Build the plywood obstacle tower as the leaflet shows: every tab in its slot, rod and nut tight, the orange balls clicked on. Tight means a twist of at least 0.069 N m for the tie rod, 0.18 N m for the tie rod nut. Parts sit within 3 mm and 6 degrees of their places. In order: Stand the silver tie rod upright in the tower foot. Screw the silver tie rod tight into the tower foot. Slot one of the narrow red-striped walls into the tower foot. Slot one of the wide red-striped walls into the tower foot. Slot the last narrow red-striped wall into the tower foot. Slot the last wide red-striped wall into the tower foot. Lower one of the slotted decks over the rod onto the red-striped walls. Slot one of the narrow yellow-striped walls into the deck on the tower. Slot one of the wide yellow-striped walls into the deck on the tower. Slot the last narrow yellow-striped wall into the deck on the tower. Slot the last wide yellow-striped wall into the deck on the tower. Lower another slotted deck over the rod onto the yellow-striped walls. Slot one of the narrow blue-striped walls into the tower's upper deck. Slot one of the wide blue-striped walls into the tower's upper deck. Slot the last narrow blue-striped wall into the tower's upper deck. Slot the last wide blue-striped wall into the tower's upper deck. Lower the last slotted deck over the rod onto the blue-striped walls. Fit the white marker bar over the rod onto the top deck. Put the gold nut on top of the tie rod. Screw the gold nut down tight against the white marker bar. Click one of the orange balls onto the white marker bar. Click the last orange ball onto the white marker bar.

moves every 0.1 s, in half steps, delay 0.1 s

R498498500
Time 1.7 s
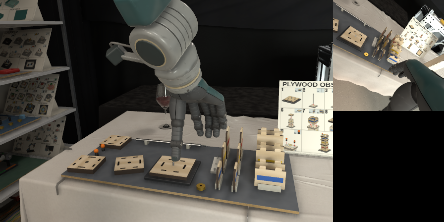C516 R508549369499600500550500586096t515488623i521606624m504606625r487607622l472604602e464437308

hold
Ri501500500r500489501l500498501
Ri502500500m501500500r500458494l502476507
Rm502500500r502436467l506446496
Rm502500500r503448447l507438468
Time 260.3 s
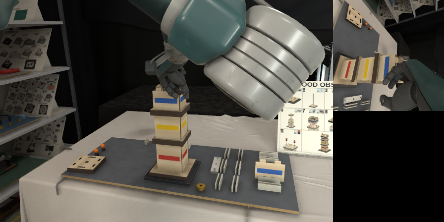C516 R511544440541586531439500580020t515529624i524564625m506564625r490540565l478539559e524508328

R588550508500538500500e476530502
R588550508500538500500e473532508
R588550508500536500500e473534515
R588550508500536500500e474534522
R590548508500538500500
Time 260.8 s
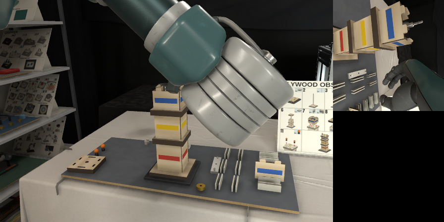C516 R537559441549586514472500596020t515529624i524564625m506564625r490540566l478539559e516518331

R590548508500538500500
R591548509502538500500
R589550510501538498500
R586550508500538498500
R584550509500538500500
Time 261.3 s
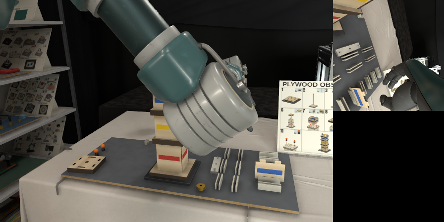C516 R561573443550587496507500600020t515529624i524564625m506564625r490540566l478539559e511525343

R578556508500538500500
R565564507500536500500
R536580506502526500500
R510588506501516498500
R497560503500508498500
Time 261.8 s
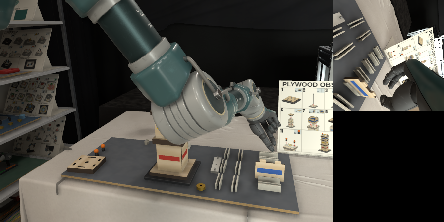C516 R575592443546587483533501594020t515529624i524564625m506564625r490540566l478539559e505529359

R495520503
hold
R496498499
R498500499t500503500i500498500m500498500
R496514501t500505500i500496500m500496500
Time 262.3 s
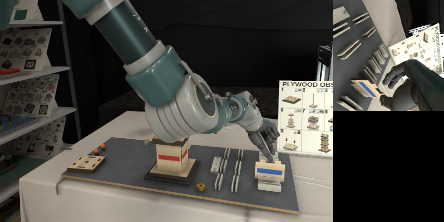C516 R575595444546587482534501594019t515529624i524564625m506564625r490540566l478539559e504530361

R496530501t500505500i500496500m500496500
R496540499t500505500i500496500m500496500
R498538499t500504500i500496500m500496500
R498524499t500504500i500495500m500496500
Rt500505500i500495500m500495500
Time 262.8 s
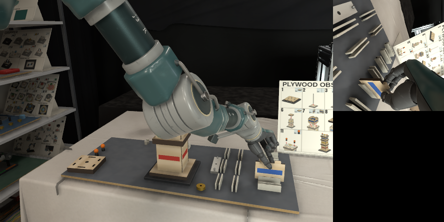C516 R574604444546587482534501594006t515536624i524558625m506558625r490540566l478539559e502530365

Rt500505500i500495500m500495500
Rt500501500i500499500m500499500
R498498499t500506498i499498499m500499499
R498496499t501511496i498496498m500497498r500500497l501500497
R498478499t501513495i498494497m500495497
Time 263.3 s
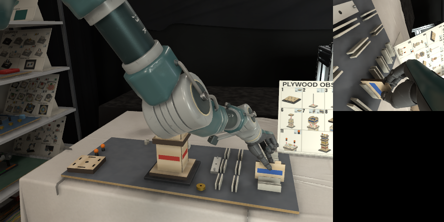C516 R574604444546587483534501594003t515538625i524556626m506556626r490540566l478539559e502530366

R498458499t501511496r500500497
R498448499t501512496i499493498m499493497r500500497l501500498
R496452499l500500498
R498466499m499494498r500500497l500500498
Rr500500497l500500498
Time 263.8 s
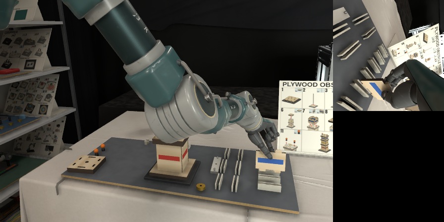C516 R574594444547587483534500594001t515539624i524555626m506555625r490540561l479539555e504530361

R498498499
Rr500501498l500501498
R498490500
R498454499
R498414499r499501498l500501498
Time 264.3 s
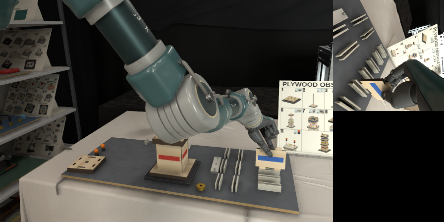C516 R574592444546587482534501594001t515539625i524555626m506555626r490541558l479540553e504530361

R491392504
R480394513
R463406527500500500500r500502499
R446420541
R430434553502500500500
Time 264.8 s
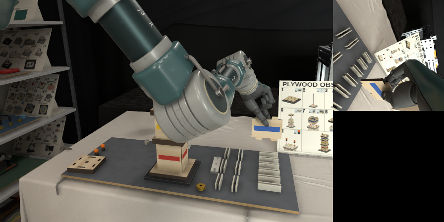C516 R570567448547587483534500594001t515539625i524555626m506555626r490542556l478541551e507528357

R425442559
R424450559
R424450559
R422450560500498500500
R422450560
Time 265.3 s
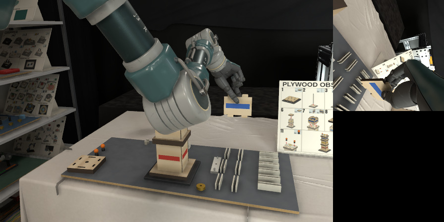C516 R551553463547587484534499594001t515539625i524555626m506555626r490543556l478541551e502529369

R422450560
R419450558502500500500
R416454555
R411458548
R403466535e475490541
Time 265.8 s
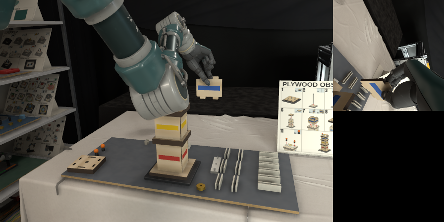C516 R528540480547587485533498594001t515539625i524555626m506555626r490543556l478541551e492527388

R398476520e488492526
R398494503502498500500e498496509
R403512490e501502496
R433526477e502508481
R466528471
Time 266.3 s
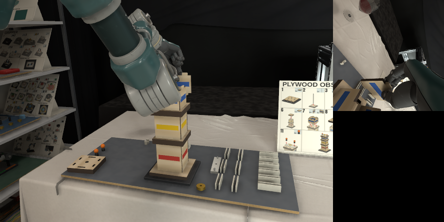C516 R505539481548587487532497595001t515539625i524555626m506555626r490543556l478541551e491526390

R491520478
hold
R498500499
hold
hold
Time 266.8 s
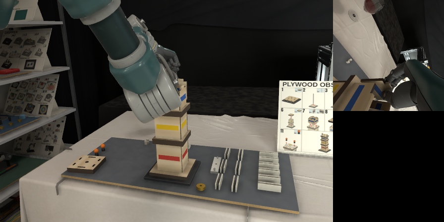C516 R503542478547587486532497595001t515539625i524555626m506555626r490543556l478541551e491528386

hold
R497500495
R496502491
R496504493
R497504497
R496506499
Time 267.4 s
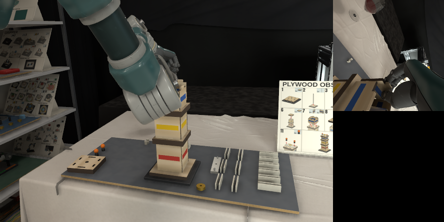C516 R503543477547587486532497595001t515539625i524555626m506555626r490543556l478541551e491529385

R496508499
R496512499
R498512499
R498508499
hold
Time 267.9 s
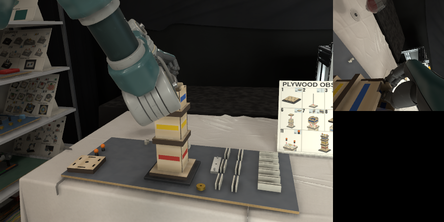C516 R503545477547587486532498595001t515539625i524555626m506555626r490543556l478541551e490530384

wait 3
R498500499
hold
hold
Rt500506498i499497499m500497498
R498498499t501500500i500499500m500499500
R496494499t500499500i500501500m500501500
R494486499t500499500i500502500m500502500
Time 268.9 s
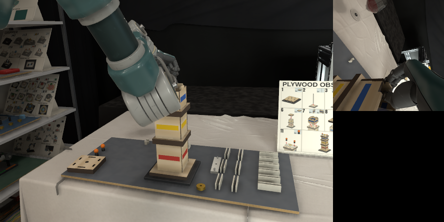C516 R503546477547587486532498595003t515538625i524555626m506555625r490543556l478541551e490530384

R488462501t500498500i500503500m500503500
R482438504t500498500i500503500m500503500
R470432505501498504500t500493500i500508500m500507500r500499504l500500502
R456446504502498510500l500499503e503482532
R435486503506498515500i500505500r500498507l501498506e504490518
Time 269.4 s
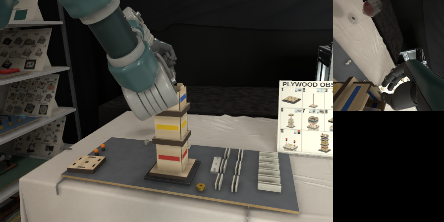C516 R500535478546588487532497595011t515534625i524560626m506560626r490543556l478541551e489528389

R418528503507498521500r500500504l500499504e502500501
R406552504508496525500r500501503e496506493
R405554506508496525500r500500502l500500502e494506491
R407556506510498524500r500500502e496504493
R406556504510498524500e499504494
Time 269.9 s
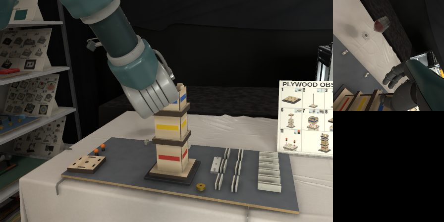C516 R479541480530595493530497595020t515529625i524565626m506564626r490542563l478540557e489527390

R406558504508496525500r500499501l501500502e494508493
R406556504508496527500r500499501e475516489
R407556506510496526500e461522484
R407556506510496524500r500499501
R406556504510496524500
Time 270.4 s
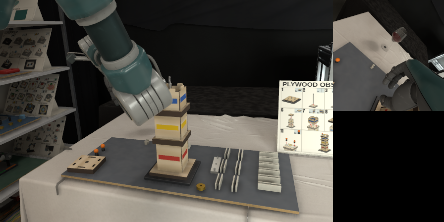C516 R454556482508600502528496596020t515529625i524565626m506564626r490541565l479539559e484530388

R406558504510496524500
R409560505510496524500
R415564504509498522500
R429578502507498519500
R445592503506498515500e469508491
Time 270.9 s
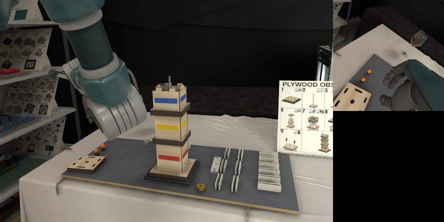C516 R430572484486599510526494596020t515529625i524565626m506564626r490540566l479539560e472536383

R469602501504498509500e476504495
R487608499e477502499
R498610499e484496512
R500604498e496488528
R504566499e504490524
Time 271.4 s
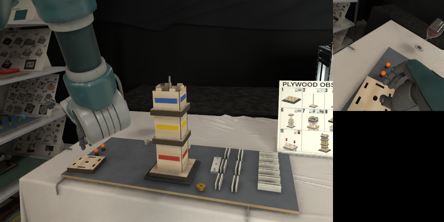C516 R421598484479597511525494597020t515529625i524565626m506564626r490540566l479539560e465537383

Re503496512
R500500498
hold
hold
Rt500492501i501510500m501504500r500500501
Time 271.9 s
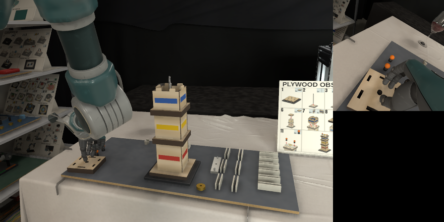C516 R421607484479597512525494597020t515529625i524565626m506564626r490540566l479539560e465535385

Rt498471501i500528499m500517501r499500512l501498505
Rt498452494i500552489m500540496r497523541l499506528
Rt500449486i498549485m498553488r495565546l494538545
Rt499461482i497537482m498545484r497583527l490579525
Rt501478485r500564502l491576500
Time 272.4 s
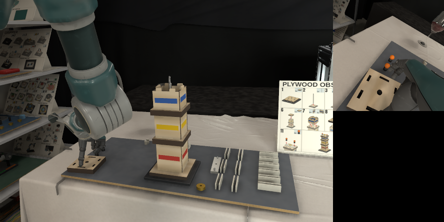C516 R421607484479597512525494597096t514486622i524612618m506601623r488560607l478545589e465535385

Rm499513491l495546482
Rt502497496r501514492l501513489
Rt501503503i500498502m500498503r500502501l503497503
R498508499t501510508i500492507m500490509r500494507l502493507
R498514500t500512509i500489510m500489510r500489509l501491508e501494512
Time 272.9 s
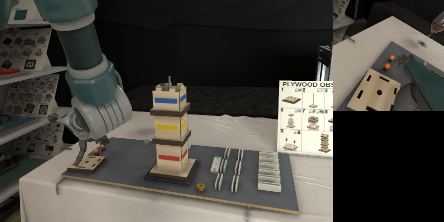C516 R421607484479597512525494597096t515464607i521629607m504629609r487628607l471620590e465535385

R498518500t500512508i500489509m500488509r500489508l500495504e504492516
R500518500i500492506m500494504e503492514
R500518498i500493504m500495503e499494513
R500518498t500501501i500498500m500499500e499494513
R498518499i500494503m500495502e497494513
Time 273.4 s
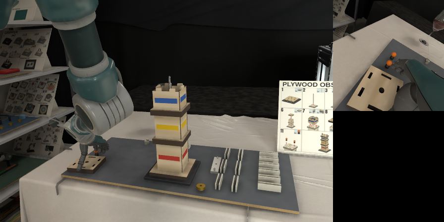C516 R421611484479597512525494597096t515479618i521615619m504615621r487614618l472611597e465534388

R498516499t500495497i500499501m500499500e497494513
R498510499t500501500
R500504498t500513504i500496501m500498500
Rt500502501i500501500m500501500
Rt500501500i500499500m500499500
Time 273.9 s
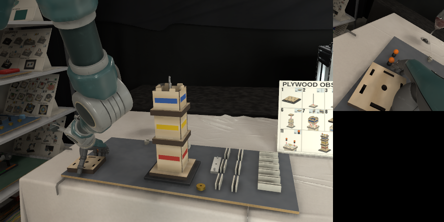C516 R421615484479597512525494597096t515481619i521611621m504612621r487614618l472611597e465533390

Rt500495498i500503499m500502500
hold
R500500500
hold
hold
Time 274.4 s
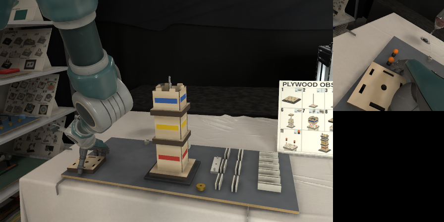C516 R421615484479597512525494597096t515481619i521613620m504613622r487614618l472611597e465533390

hold
Rt500502502i500484505m500485503r500485504
Rt501512506m500484503r500484504
Rt501512504i500484504m500484502r500484504
R500500498t502513503i500483502m500485500r500487501
Rt502515502i500483502m500484500r500484501
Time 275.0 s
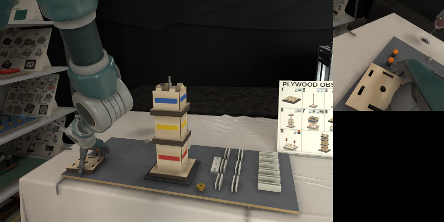C516 R421615484479597512525494597096t517484621i521599625m504599624r487599622l472611597e465533391

Ri501483502m500484500r500484501
Rm499484499r500484501
Rr500484500
Rt495515503m500485499
Rt494516503r501486500
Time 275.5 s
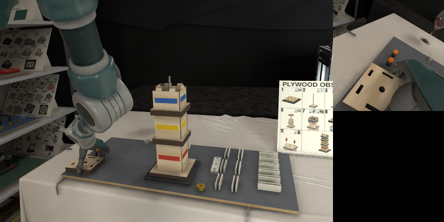C516 R422615484479597512525493597096t522483621i521597625m503596624r486595622l472611597e465533390

hold
hold
R498488499e514496505
R498472499e529494508
R498452500e536494504
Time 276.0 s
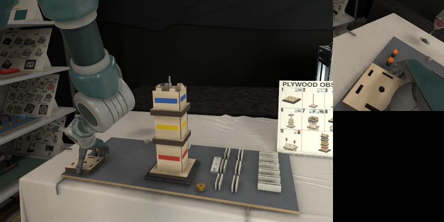C516 R422613484479597512525494597096t522483621i521597625m503596624r487595622l472611597e466533390

R498444500e534496498
R498460499e520496499
hold
hold
R498498500
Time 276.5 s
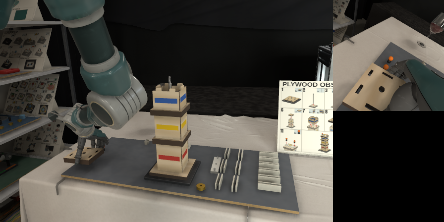C516 R422605484479597512525494597096t522483621i521597625m503596624r487595622l472611597e472532390

R502492500500498500500
R523462501500486500500
R546430502500472500500
R560412502500464502500e617454516
R560410500500462502500e618438520
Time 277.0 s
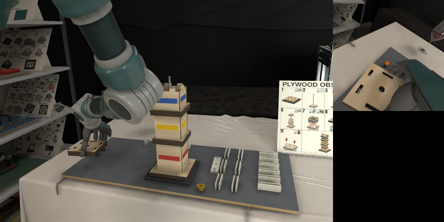C516 R428596484478597509513493599096t523483621i521597625m503596624r487595622l472611597e481530391

R558410501500462502500e610426523
R556408501500462500500
R558408501500462500500
R558408501500462500500
R558410503499462502500
